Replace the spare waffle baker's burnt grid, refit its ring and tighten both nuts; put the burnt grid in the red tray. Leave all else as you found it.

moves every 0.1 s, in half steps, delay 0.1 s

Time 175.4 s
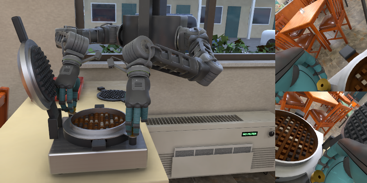C517 R450575445499600500494500400021t517528624i524565625m505563626r490542557e418528554 L500574406500600500489500599021t515471624i524435625m506435625r490458556e568549485

R500500500500418498500t498520494i498487496m500488495r500501499 L500498500500418500500
R500500500500442498500 L500498500500442498500
R500500500500474498500 L500498500500474498500
Lt504477492r500499499
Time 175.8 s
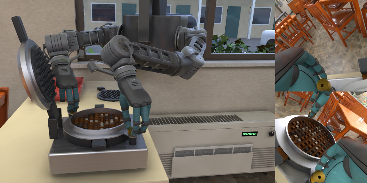C517 R450575445500600499549500413021t517527624i524565625m506563626r490543555e420533553 L500574406500600500438500578021t515471624i524435625m506434625r490458556e550542488

hold
Rt498518494i499489496m500490495 Lt503479493i498511497m500510496
R498500500t499508498i499495499m500495498 Lt501490498i499505499m500504499
R498500500500504500500t500499500i500501500m500501500 L500498500500506500500t499500500i500499500m500499500r500501501
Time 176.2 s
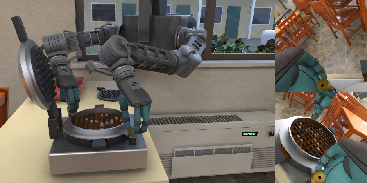C517 R450575445500600500549500413021t516527624i524564625m506563626r490543555e420533553 L500574406500600500437500577021t516471624i524435625m506435625r490457555e550542488

R498500500500528500500t500498500i499503500m500503500 L500500500500528500500t499503500i500498500m500497500
R498500500500558500500t500496500i500504500m500504500e479478512 L500500500500558500500t499503500i500496500m500496500
R502502502502576500500 L502500500500578500500
R502502502500586500500e502506498 L502500500500588500500m500499500e590526490
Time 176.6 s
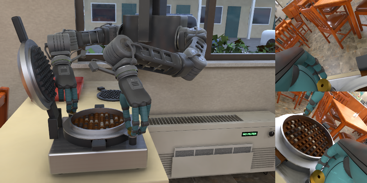C517 R449575445499600500530500405027t516524624i524567625m506566625r490543555e418531554 L500574406500600500454500589027t515474625i524432626m506432626r490458556e557546487

R502502498500592498500t500501500m500503500r500499502 L500500498500592502500t500501500r500500501
R502502498498598498500m500502500r500498504 L500500498502596502500r500501505
R502498498500602500500t499501500r500499505 L500500500502600500500r500501505
R500498500500602500500t499501500r500499505 L500500500500602500500i499500500r500501506
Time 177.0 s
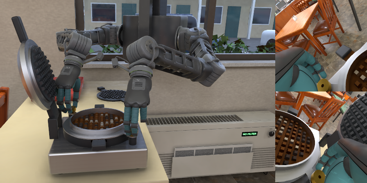C517 R449576445500600500457500410030t516524624i524569625m506570626r490542558e424530550 L500574406500600500528500596030t515475625i524430626m506430626r490459559e576551485

R502500500500598500500m501500500r500499506 L500500500500598502500r500501505
R502500500500586500500e594484460 L500500500502586502500
R502500500500572500500 L498500500502572502500e485474493
R500498500500564500500 L496500499500564502500r500500501
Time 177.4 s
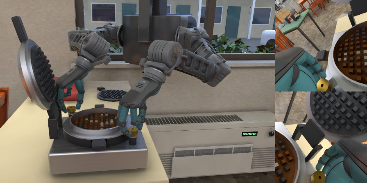C517 R450576445500600499414500450030t515524624i524569625m506570626r490541564e438529544 L500574406501600500577499564030t515476625i524430626m506430626r490460565e577549485

R502502502502546500500r500500501 L500500500500546500500r500500501
R502500502502522500500 L500498500500522500500
hold
hold
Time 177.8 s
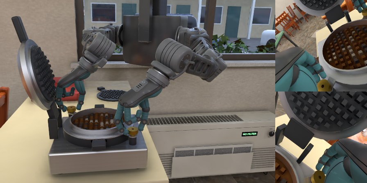C517 R450575445500600500402500481030t515524624i524569625m507570626r490540565e455528540 L500574406500600500594500535030t515476625i523430626m506430626r490460566e572545484

Ri500498500m500498500r500500501 Lt500498500i500503500m500502500
R500502500500498500500i500495500m500494500 L502502500500498500500t500494500i500506500m500506500
R500502500500496500500i500495500 L500502500500496500500i500506500
R500500500500494500500i500494500m500494500 L500500500500494500500t500499500i500507500m500506500
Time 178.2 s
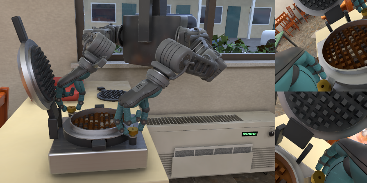C517 R450575445500600500402500480027t515524624i524566626m507566626r490540566e454528540 L500574406500600500593500536025t515474625i524433626m506433626r490460566e573545484

R500500500500494500500t500501500i500499500m500499500 Lt501494499i500504499m500502499
Rt501510498i499496499m499496498r500500499 L500502500500496500500t502484495i499506497m500506497r500500498
R502500500500490500500t501519495i498493497m499492496r500500497 L502502500500490500500t503475492i498510496m499509495r500500497
R502500498500466500500t502524493i498489496m499489495 L502502500500466500500t503474491m499510495e515524505
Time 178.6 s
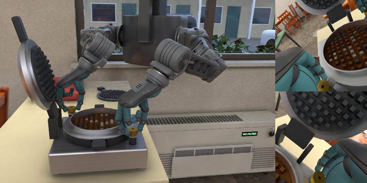C517 R449575445499600500403499477024t516525624i524564626m506564626r490540566e451528540 L500574406500600500592500539023t515473625i524435625m507435625r490460565e574546484

R500500500500442500500t501521493r500500497e405498524 L500500500500440500500t503476492i498512496m499511495r500500497
R498500500500424500500t501521493i498488496m500488495r500500497 L500500500500424500500i498513496m500511496r500500497
R500500500500412500500 L500500498500412500500
R500500500500404500500m500489496r500500497e407504545 L500500498500402500500r500500497
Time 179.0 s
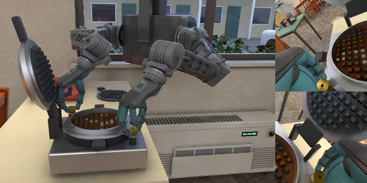C517 R450576445499600500423499437021t516527624i524564625m506563625r490541562e431529547 L500574406500600500566500575022t516472624i524435625m506435625r490460561e578551486

R500500500500400500500r500501497 L500502500500398500500
R500500500500400500500 L500502500500400500500
R500502500500406498500r500501497e462516525 L500502498500406500500t501477492r500499498
R500502500500410498500 L500502500500410500500
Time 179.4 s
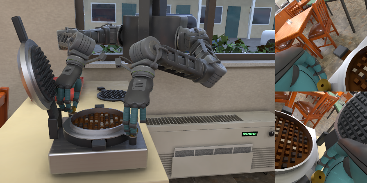C517 R450576445499600500475500403021t515527624i523564625m506564625r490541559e420530553 L500574406500600500509500600022t516472624i524435625m506435625r490460559e572551485

R500502500500414500500 L500502500500414498500
R500502500500416500500r500501499 L502504500500416498500m500510496r500499499
R500502500500436500500 L502504500500436498500
L502502500500470500500
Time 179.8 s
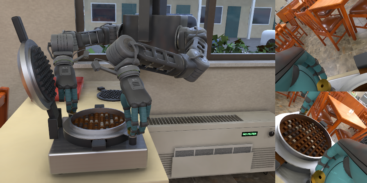C517 R450576445500600500543500410021t515527624i523564625m506564625r490542556e420535553 L500574406500600500443500582022t515472624i524436625m506435625r490458557e551543488

R500502500500492500500 L502502502500492500500r500499499
hold
hold
Rt500520494i499489497m500490496 L502504500t503478493i498511497
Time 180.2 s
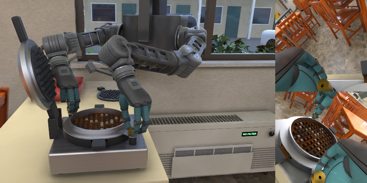C517 R450576445500600500550500413021t515527624i523564625m506563625r490543556e421535553 L500574406500600499436500577022t515472624i524436625m507435625r490457556e550542488

R500502500500502500500t500510498i500495499m500495498 L502504500500504500500t501489498i499505499m500505499
R500502500500510500500t500499500i500501500m500501500e493492503 L502502500500510500500t500501500i500499500m500499500e520504494
R500502500500536500500t500498500i499503500m500502500e482484511 L500502500502536500500t500502500i500498500m500498500e547516489
R500502502502564500500t500497500i499504500m500503500 L500502500502564500500t499503500i500496500m500496500
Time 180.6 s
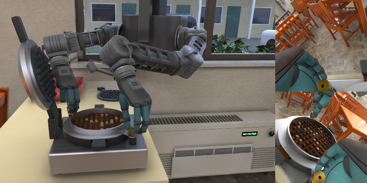C517 R450576445500600500545500410024t515525624i524565625m506564625r490543556e420534553 L500574406500600499441500581024t516474625i524434626m507435625r490457556e551543488

R502500502500580500500e488486508 L502502500500582500500i500497500
R502498500500586500500t501500500 L502500500500588500500
R502500498500590498500t500501500 L500498500500590500500r500500501
R502498498498596498500 L498496500500596502500r500502504
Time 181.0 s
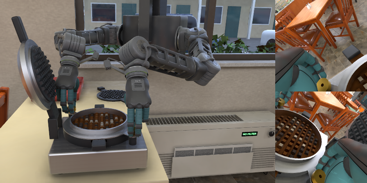C517 R450576445500600501480501402028t516524624i523568625m506567625r490543556e420530553 L500575406501600500505500600030t515476625i524431625m507431625r490457556e571550485

R500498500498602500500m500501500e558480465 L500496500500600502500r500503506e553502498
R500498500500602500500i500501500m500502500r500498505 L500498500502600502500t500499500r500502507
R500498498500596500500r500498506 L500498498502596502500r500501506
R500500500500582500500r500498506 L498498498500582502500
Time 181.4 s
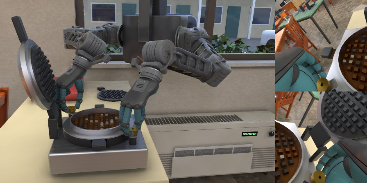C517 R450575445500600500420500440029t515524624i523569625m506568625r490541560e434528545 L500575406500600501569499572030t515476625i524431625m507431625r490460564e578550485

R500500500500570500500r500500504 L498498500500570502500e483476494
R500502500500562500500 L498500502500562500500
R502500500500542500500r500500501 L500498500500542500500r500500501
hold
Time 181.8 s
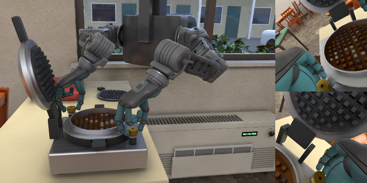C517 R450575445500600499402500479030t515524624i523569625m506569625r490541564e453527540 L500574406500600500593500536029t515475625i524431625m507431625r490460565e573545484

Rr500500501
L498502502500500500500
Ri501500500r500500502
hold
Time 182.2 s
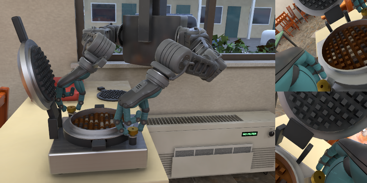C517 R450575445500600499402500480029t515524624i523569625m506569625r490541565e454527540 L500574406500600500594500535029t515476625i524431625m507431625r490460566e573545484

hold
Rt500504500i500495500m501495500 L500500500500498500500t500494500i500505500m500505500
R500500500500496500500 L502500500500496500500
Rt500499500i500495500m500495500 L502500500500494500500t500499500i500506500m500505500
R500500500500496500500t500503499i499498499m500498499 Lt500498499i500501499m500502499
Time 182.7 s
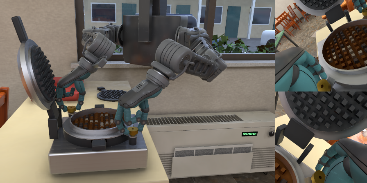C517 R450575445500600499402499479025t515526624i524566626m507566626r490541566e453527540 L500574406500600500593500536025t515474625i524434626m507433626r490460566e573545484

R502502500500494500500t501513497i499495499m499495498r500500498 L500502500500496500500t501489497i499505498m499506497r500500499
R502502500500490500500t502522494i499492497m500492496r500500497 L500502500500490500500t502479494i498508497m499509496r500500497
R500500500502466500500t502523493i499490497m499490496 L500500500500466500500t503474492i498511497m499512496e513522505
R498500500502442500500t502522493i498489496m500489495r500500497 L500500498500442500500r500500497
